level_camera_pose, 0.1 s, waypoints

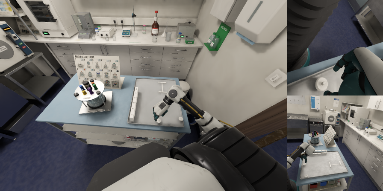R 109 613 312, 0 100 0, -83 0 -56, 29, tips 15 16 124, 15 77 126, 6 44 74, -10 40 66, -21 39 59. Base. Head -25 50. Camera 688, 0 77 64, 100 0 0
R527653328500600500417500444029t500500500i500500500m500500500r500500500l500500500 B500500500 E500500

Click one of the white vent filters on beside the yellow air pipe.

R527653328500600500417500445029m500499499r500501499l501500499 E501500
